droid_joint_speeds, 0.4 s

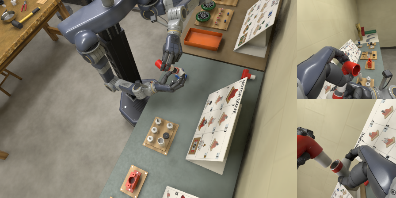R joints -12 6 3 107 88 -34 27, 488 11 287, 8 93 37, 99 -10 3, 43, tips 15 14 124, 23 70 125, 7 74 126, -10 43 56, -22 42 51. L joints 41 101 -67 107 87 -41 48, 459 -53 386, 8 -62 -78, -74 49 -46, 25, tips 16 -26 124, 25 -66 125, 7 -66 125, -10 -43 56, -22 -42 51. Torso joints 557. Base. Camera 886 -389 1072, -45 22 -87, 68 72 -16

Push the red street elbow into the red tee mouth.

[0.00, 0.00, 0.00, 0.00, 0.00, 0.00, 0.00, 0.71, 0.002, 0.000, 0.000, 0.002, 0.003, 0.001, -0.001, -0.002, -0.001, 0.000, 0.000, 0.000, 0.000, 0.000, 0.000, 0.05, -0.18, -0.07, 0.02, -0.09, 0.13, -0.03, 0.89, 0.000, 0.000, 0.000, 0.000, 0.000, 0.000, 0.000, 0.000, 0.000, 0.000, 0.000, 0.000, 0.000, 0.000, 0.000, 0.000, 0.000, 0.000, 0.000]
